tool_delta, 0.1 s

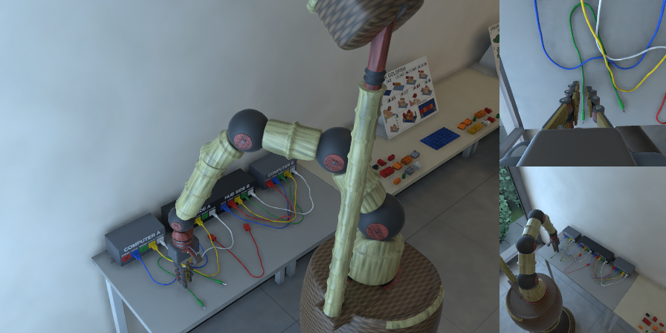R -180 1377 1176, -1 100 0, 76 0 65, 13. Base. Camera 1423, 2 61 79, 100 -3 0

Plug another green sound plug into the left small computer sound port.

R497500494500500480500 B500500500
